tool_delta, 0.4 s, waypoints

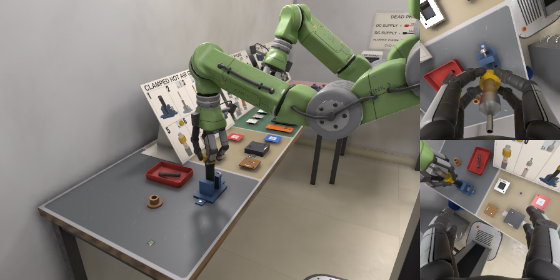R 149 261 883, -42 89 -19, 0 21 98, 126, tips 18 -74 147, 18 74 147, -18 74 147, -18 -74 147. L -10 371 692, 0 100 0, 58 0 -81, 12, tips 19 14 146, 18 -14 146, -18 -16 146, -18 15 146. Base. Camera 492, -1 42 91, 100 3 0

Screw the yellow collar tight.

R500500500500500500500 L500500500500500598488t499491496i500515494m500513495r500485494 B500500500
